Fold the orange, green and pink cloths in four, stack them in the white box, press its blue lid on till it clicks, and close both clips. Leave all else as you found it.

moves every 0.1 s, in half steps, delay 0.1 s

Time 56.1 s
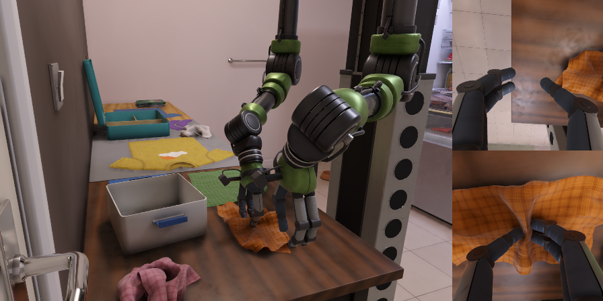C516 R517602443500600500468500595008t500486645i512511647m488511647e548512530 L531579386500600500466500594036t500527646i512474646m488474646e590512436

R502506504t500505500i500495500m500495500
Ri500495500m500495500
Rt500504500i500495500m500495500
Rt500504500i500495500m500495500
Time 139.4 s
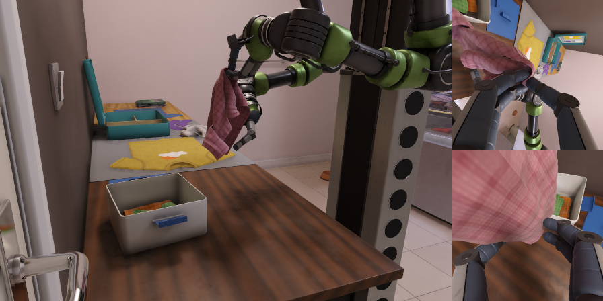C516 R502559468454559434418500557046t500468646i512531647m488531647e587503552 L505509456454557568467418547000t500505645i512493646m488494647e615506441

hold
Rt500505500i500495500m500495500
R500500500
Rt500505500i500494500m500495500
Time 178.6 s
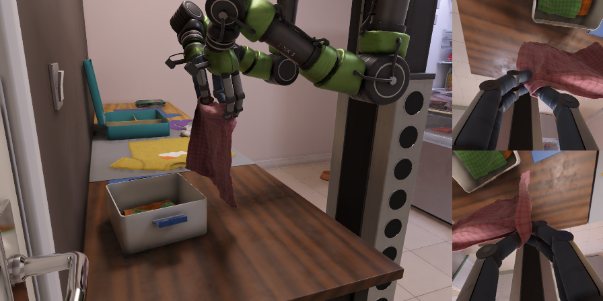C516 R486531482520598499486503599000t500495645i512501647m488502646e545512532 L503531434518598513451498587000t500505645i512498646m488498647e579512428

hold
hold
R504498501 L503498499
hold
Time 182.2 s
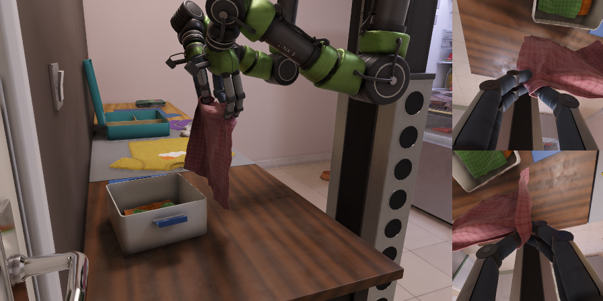C516 R486531482520598499486503599000t500495645i512501647m488502646e545512532 L503531434518597513451498587000t500504645i512498646m488497647e579512428

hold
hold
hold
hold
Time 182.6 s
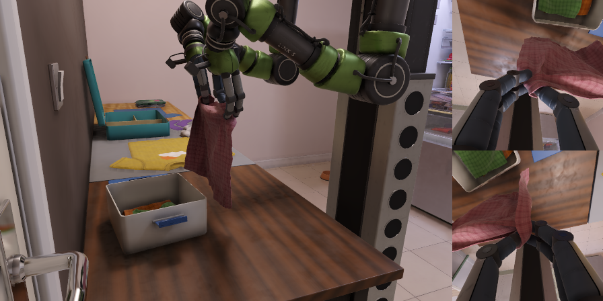C516 R486531482520598499486503599000t500495645i512501647m488502646e545512532 L503531434518597513451498587000t500504645i512498646m488497647e579512428

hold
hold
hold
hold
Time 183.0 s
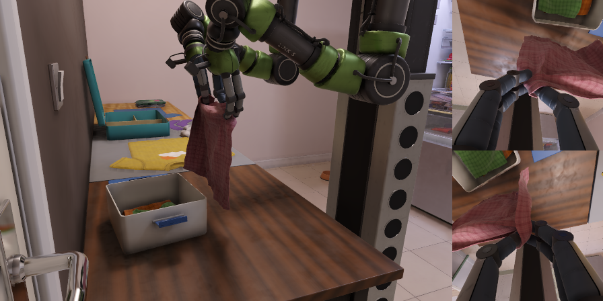C516 R486531482520598499486503599000t500495645i512501647m488502646e545512532 L503531434518597513451498587000t500504645i512498646m488497648e579512428

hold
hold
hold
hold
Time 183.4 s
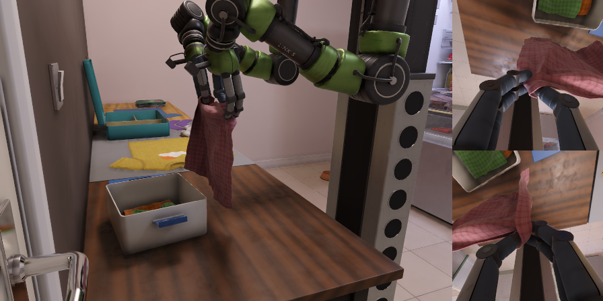C516 R486531482520598499486503599000t500495645i512501647m488502646e545512532 L503531434518597513451498587000t500504645i512498646m488497648e579512428

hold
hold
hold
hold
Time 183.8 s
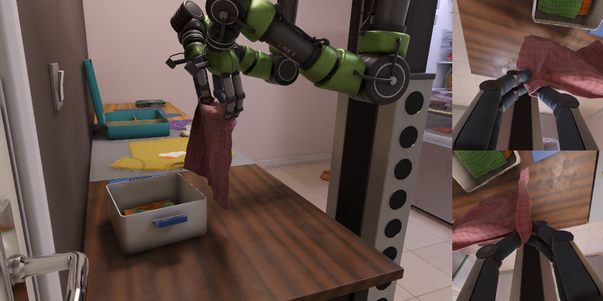C516 R486531482520598499486503599000t500495645i512501647m488502646e545512532 L503531434518597513451498587000t500505645i512498646m488497648e579512428

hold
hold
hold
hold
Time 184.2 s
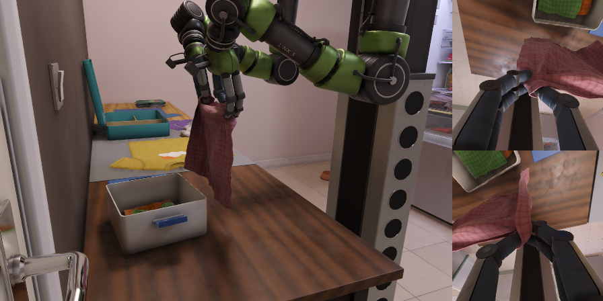C516 R486531482520598499486503599000t500495645i512501647m488502646e545512532 L503531434518597513451498587000t500504645i512498646m488497648e579512428

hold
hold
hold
Lm500525485
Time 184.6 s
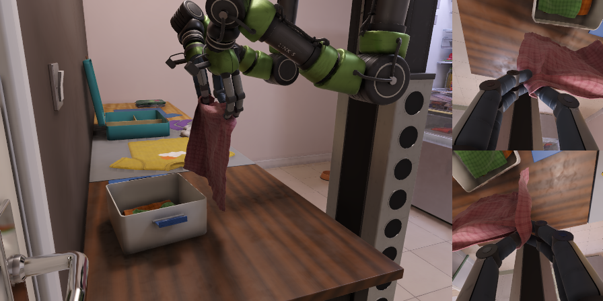C516 R486531482520598499486503599000t500495645i512501647m488502646e545512532 L503531434518597513451498587000t500504645i512498646m488497648e579512428

hold
hold
hold
hold
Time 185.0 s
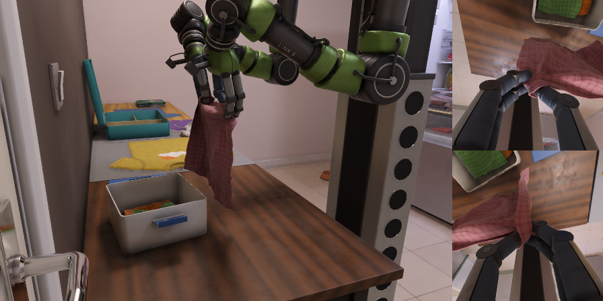C516 R486531482520598499486503599000t500495645i512501647m488502646e545512532 L503531434518597513451498587000t500504645i512498646m488497648e579512428

hold
hold
hold
hold
hold
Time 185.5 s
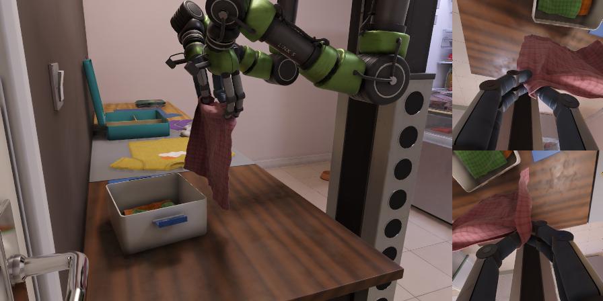C516 R486531482520598499486503599000t500495645i512501647m488502646e545512532 L503531434518597513451498587000t500504645i512498646m488497648e579512428

hold
hold
hold
hold
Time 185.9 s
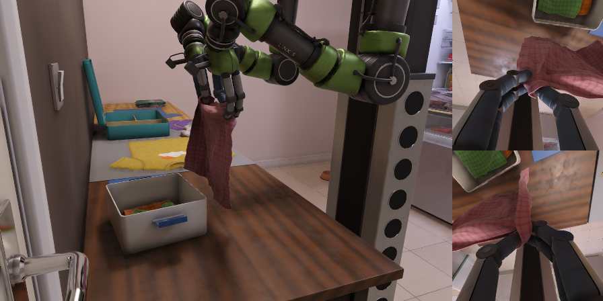C516 R486531482520598499486503599000t500495645i512501647m488502646e545512532 L503531434518597513451498587000t500504645i512498646m488497648e579512428

hold
hold
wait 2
R502500501500502500500 L504500501
R503500502506512499500 L506500502
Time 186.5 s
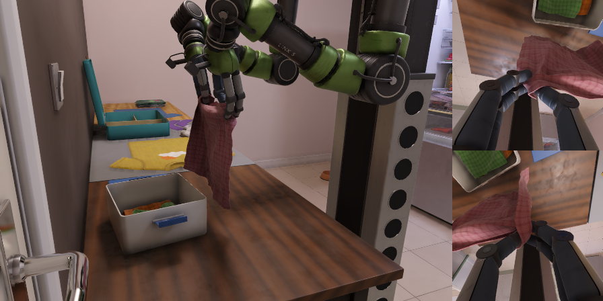C516 R486531482520598499486503599000t500495645i512501647m488502646e545512532 L503531434518597513451498587000t500504645i512498646m488497648e579512428

R506502502511526498500 L508502503
R511502502517538497500 L509502504
R512502501519544496500 L511502505
R512502501519546496500 L511502505501502498500
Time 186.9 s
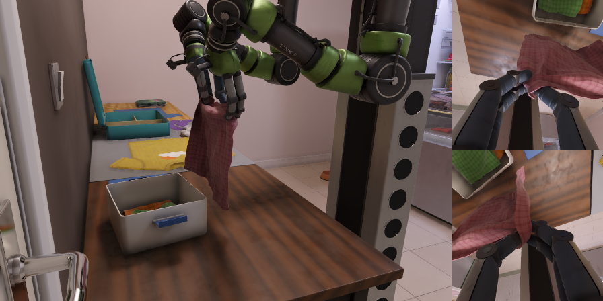C516 R487532482522598503503496600000t500495645i512501647m488502646e547512532 L504532435518597513451498587000t500504645i512498646m488497648e580512428

R511502502519548496500 L511502505
R511502502521548495500 L511502505
R511502502521548495500 L510502507
R511502502519544496500 L510502507498500499500
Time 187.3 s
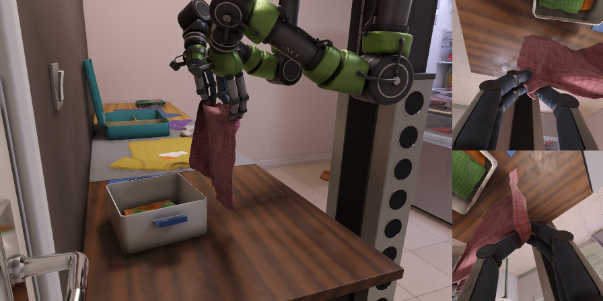C516 R489532482526596508529484594000t500495645i512501647m488502646e548512533 L505532435519597513451498587000t500504644i512498646m488497648e581512428

R511502502516536498500
R506502502510524500500 L508500503
R504500501
hold
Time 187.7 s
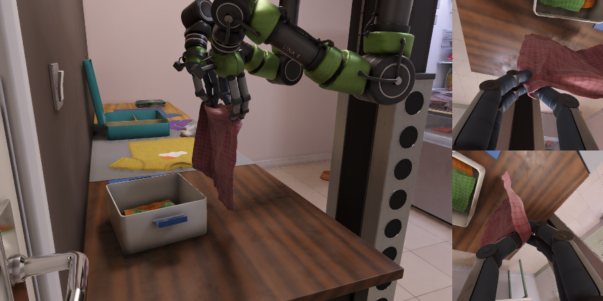C516 R490532483529595510543478587000t500495645i512501647m488502646e548512533 L506532436520597512451499587000t500504644i512498646m488497648e582512428

hold
hold
hold
hold
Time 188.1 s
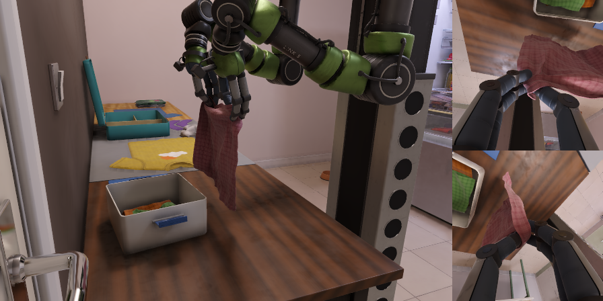C516 R490532482529595510544478587000t500495645i512501647m488502646e548512533 L506532436520597512451499587000t500504644i512498646m488497648e582512429

hold
hold
hold
hold
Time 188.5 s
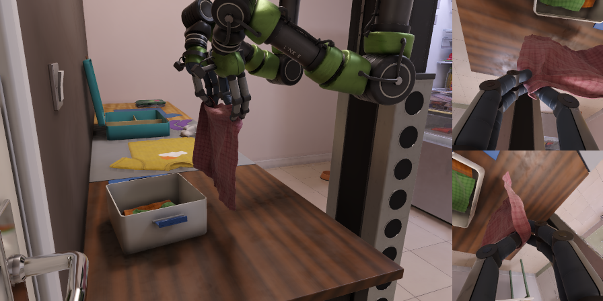C516 R490532482529595510544478587000t500495645i512501647m488502646e548512533 L506532436520597512451499587000t500504645i512498646m488497648e582512429

hold
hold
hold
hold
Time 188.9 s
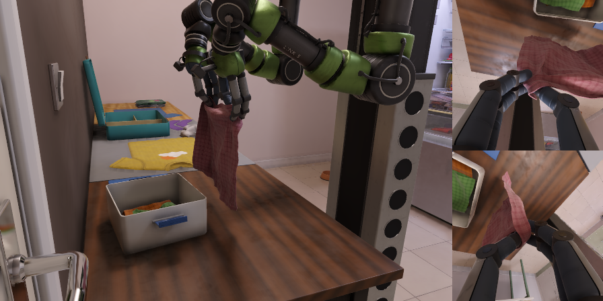C516 R490532482529595510544478587000t500495645i512501647m488502646e548512533 L506532436520597512451499587000t500504645i512498646m488497648e582512429

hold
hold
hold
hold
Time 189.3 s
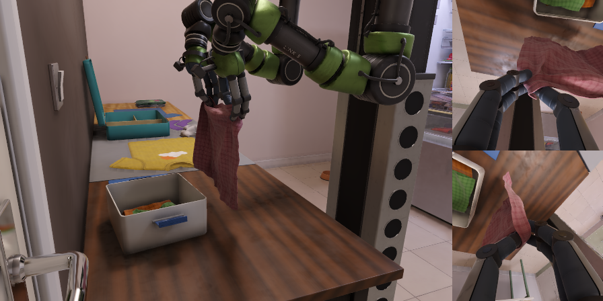C516 R490532482529595510544478587000t500495645i512501647m488502646e548512533 L506532436520597512451499587000t500504645i512498646m488497648e582512429

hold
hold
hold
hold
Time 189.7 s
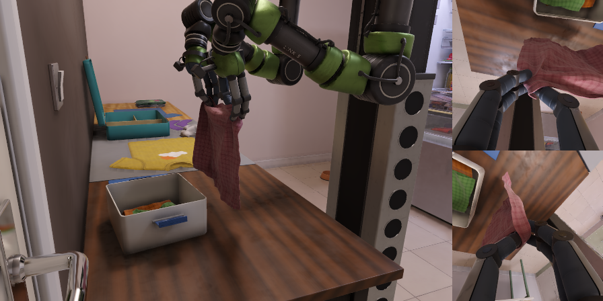C516 R490532482529595510544478587000t500495645i512501647m488502646e548512533 L506532436520597512451499587000t500504645i512498646m488497648e582512429

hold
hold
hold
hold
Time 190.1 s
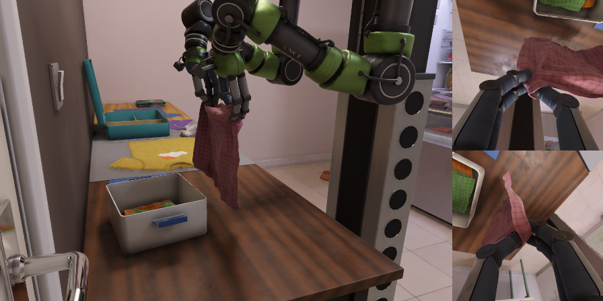C516 R490532482529595510544478587000t500495645i512501647m488502646e548512533 L506532436520597512451499587000t500504645i512498646m488497648e582512429

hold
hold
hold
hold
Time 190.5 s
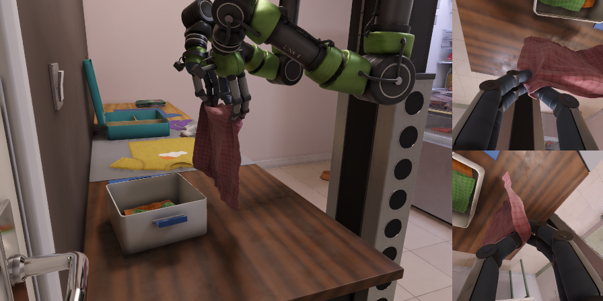C516 R490532482529595510544478587000t500495645i512501647m488502646e548512533 L506532436520597512451499587000t500504644i512498646m488497648e582512429

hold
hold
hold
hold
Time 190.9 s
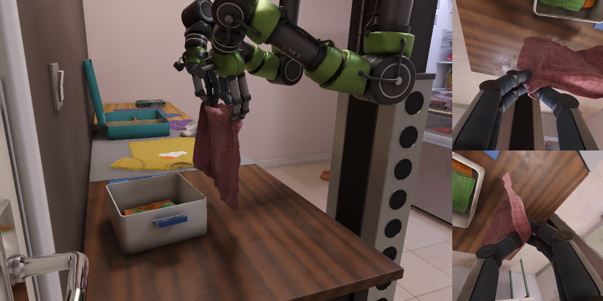C516 R490532482529595510544478587000t500495645i512501647m488502646e548512533 L506532436520597512451499587000t500504644i512498646m488497648e582512429

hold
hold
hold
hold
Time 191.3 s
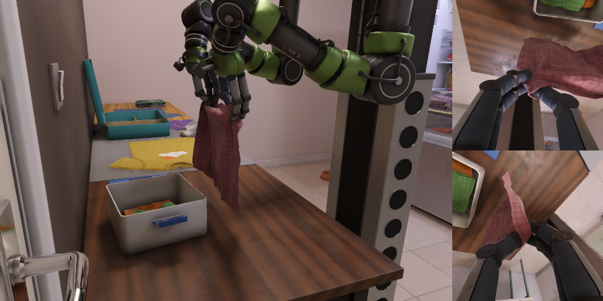C516 R490532482529595510544478587000t500495645i512501647m488502646e548512533 L506532436520597512451499587000t500504644i512498646m488497648e582512429

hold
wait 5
R493520500 L492522497499506497500
R489546498499500504500 L486546495499510494500
R503574502497498508500 L502574501497512493500
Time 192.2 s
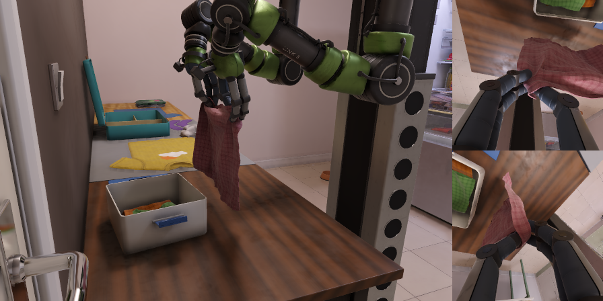C516 R489535482528595510544478587000t500495645i512501647m488502646e549512533 L505535436521597512453500588000t500504644i512498646m488497648e581512428

R529594510496496509500 L527592511496510495500
R559602523494494508500 L559602520496508499500
R581604531494492508500 L580602528497504505500
R593602534496490507500 L592602531497502508500
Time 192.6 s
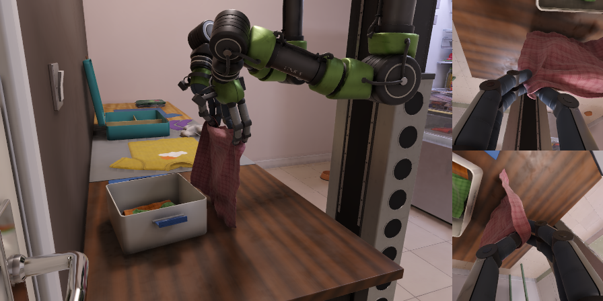C516 R495551484524597508542482589000t500495645i512501647m488502646e561511541 L511551438524597509458502591000t500504644i512498646m488497648e590512430

R596602534496488507500 L594600532497502508500
R593600534494484505500 L594600532498502506500
R593600534491478506500 L594600532498502506500
R595598535489468505500 L596598534497500508500
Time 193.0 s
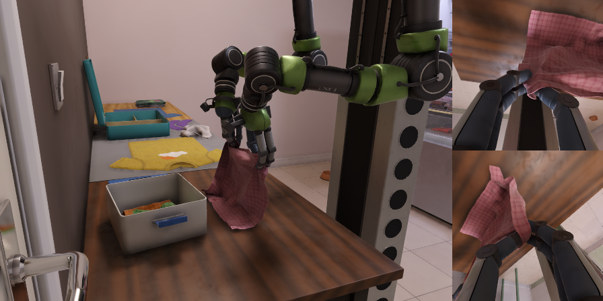C516 R510567490520598507535486593000t500495645i512501647m488502646e575507552 L526567443520598507459502591000t500504644i512498646m488497648e608509431

R599596536489458505500 L597596535497500508500
R601594537489452505500 L600594534497500508500
R599594536489450505500 L600594534497500508500
R595590535489452505500i500477486 L597592532497500508500
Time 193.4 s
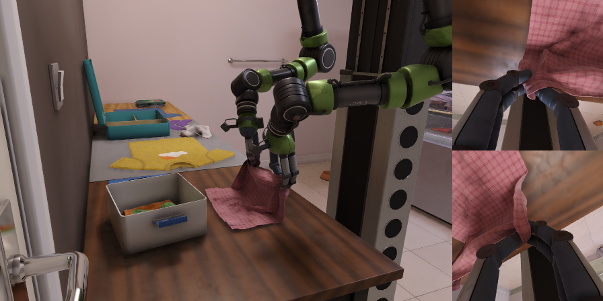C516 R526583495516599506511492599000t500495645i512501647m488502646e584502560 L542583449516599506459502591000t500504644i512498646m488497648e623504429

R591586533489454505500 L592586531496500509500
R580574528490460508500 L580574528497500512500
R570562526490466510500 L571562524497500512500
R558550522492474512500 L558550518497500512500
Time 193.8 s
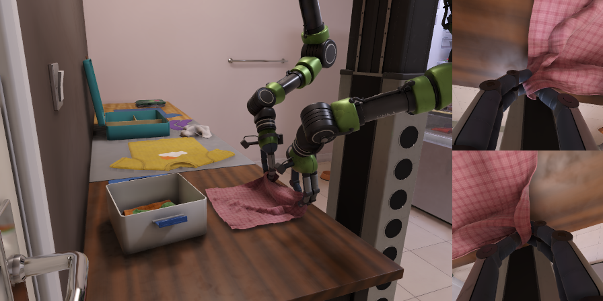C516 R540596500510599504488497599000t500495645i512500647m488502646e585498569 L556596454511599503459501591000t500504644i512498646m488496648e631500418

R546540517493480510500 L548540515497500512500
R531526511496486507500 L531526511
hold
hold
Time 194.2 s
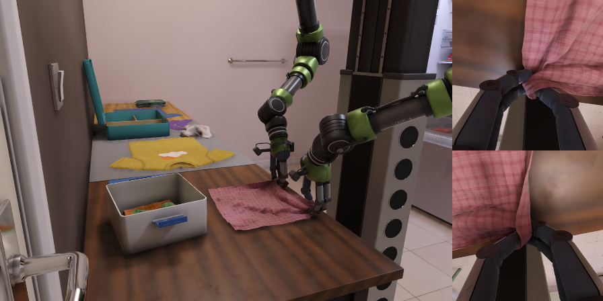C516 R546601502505600502478499598000t500495645i512500646m488502646e581497575 L562601456506600502459501591000t500504644i512498646m488496648e630498406

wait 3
R500500500
hold
R498500499 L498500499
L497500498
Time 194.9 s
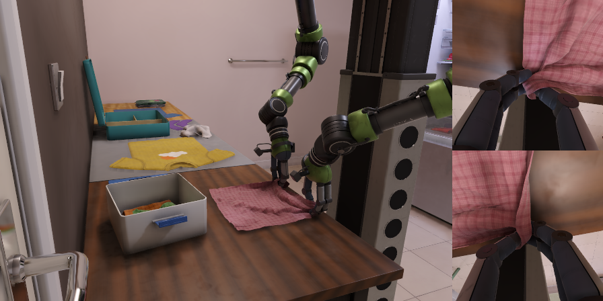C516 R546601502505600502478499598000t500495645i512500646m488502646e581497576 L562601456505600502459500591000t500504644i512498646m488496648e630498406

hold
hold
hold
Rt500527482i500479487m500480488 L500498500t500474483i500520488m500525485
R500496500t500516489i500490492m500490493 L500496500t500485490i500510493m500514491
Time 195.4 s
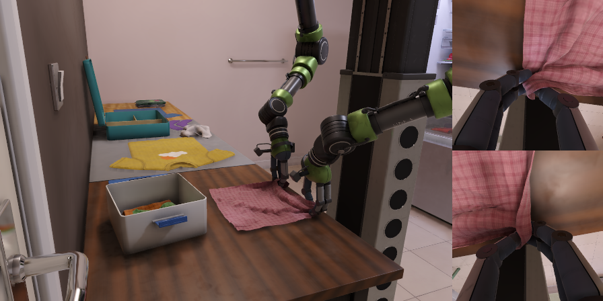C516 R546601502505600502478499598000t500495645i512500646m488502646e581497575 L562601456505600502459500591000t500504644i512498646m488496648e630498407

R499494502t500494498i500511499m500509499 L500492500t500506499i500491499m500492498
R499490502t500481501i500521501m500523501 L500490500t500522501i500482500m500479499
R500486500t500477502i500520501m500524502 L500486500t500526502i500481501m500482499
R500480500t500479502i500522501m500520502 L500480500t500521502i500480501m500482500
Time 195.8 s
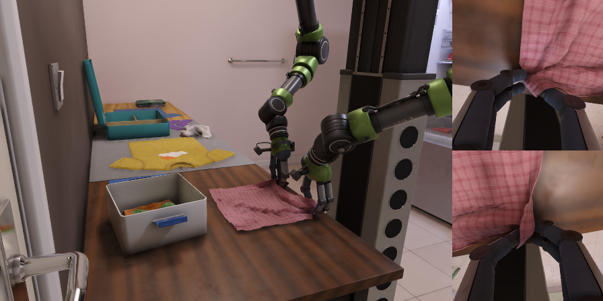C516 R545600502505600502478499598019t500481645i512516646m488519646e582496576 L562600456505600502459500591020t500520645i512484646m488482647e631497406

R500466500t500490500i500512500m500509500 L500464500t500508501i500489501m500491500
R497450501500496500500t500497500m500503500 L497448501499504502500
R488446497499478502500 L486444495499522502500t500499500
R476452493499458502500 L474452492501542503500
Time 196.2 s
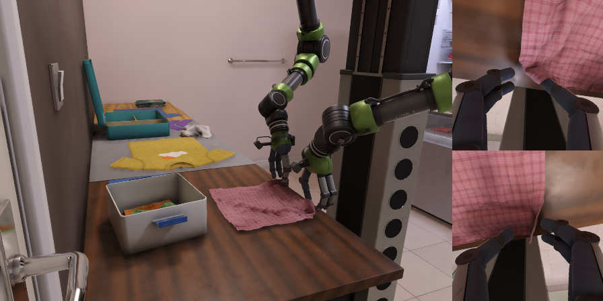C516 R545593502505600502475499597039t500472645i512527646m488528646e584495577 L561593456505600501462501592038t500529646i512473646m488473647e633495406

R465468491499440502500 L463468490502560501500
R461482490497430501500 L456482490503570502500
R456492490497426501500 L455494489502576501500
R456498490497426501500 L453498487502578501500
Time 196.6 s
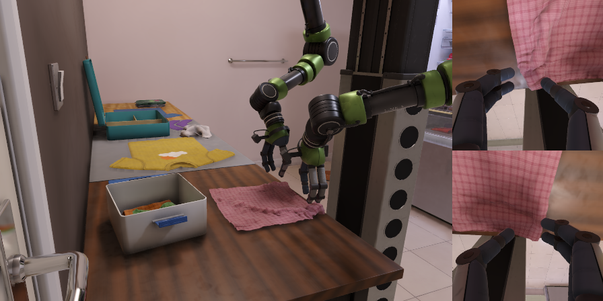C516 R539589501503600502443500582039t500472645i512527646m488528646e587499566 L555589454504600501496500600038t500528646i512473647m488473647e631500419

R456498490499424502500 L454498486501578503500
R456498490499424502500 L456498487501576503500
R456498490499424502500 L459498486501576503500
R458500491499426502500 L457498488502576501500
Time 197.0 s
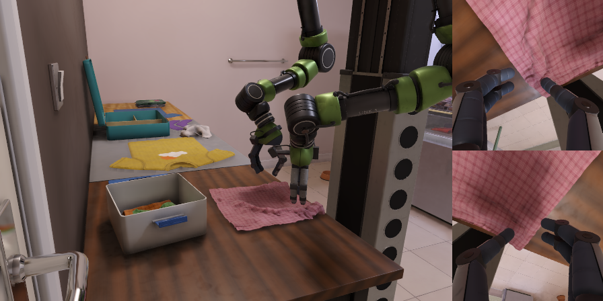C516 R532589499501600501414500551039t500472645i512527646m488528646e580504558 L548589452501600500539500592038t500528646i512473647m488473647e621505424

R459500489499424502500 L457498488502576501500
R461498490499426502500 L457498488502574501500
R463498490499434502500 L462498489499566502500
R471498493500446500500 L470500491499554502500
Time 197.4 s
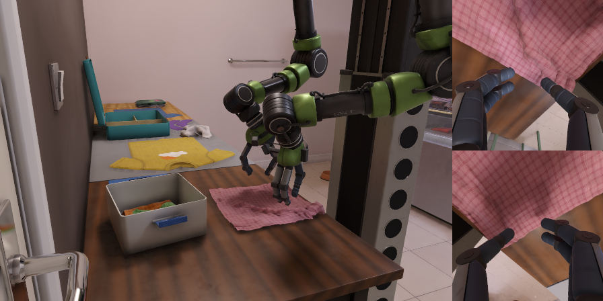C516 R526589498499600500401499516039t500472645i512527646m488528646e574507553 L542589450500600500570499572038t500528646i512473647m488473647e612508425

R482498495500466500500 L480500494500536500500
R492498497500482500500
hold
L500498500
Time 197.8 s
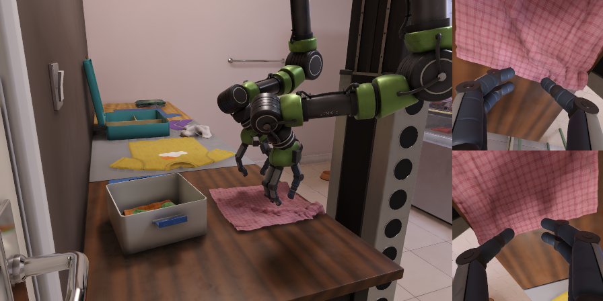C516 R523589497499600500400499497039t500472645i512527646m488528646e569509550 L538589449501600500583499556038t500528646i512473647m488473647e606510426

hold
R500500500
R501512503t500502500i500499500m500498500 L500510500499502502500t500497500i500502500m500502500
R500530507500498500500t500506499i500496499m500495499 L500530500499506502500t500494498i500504499m500504499
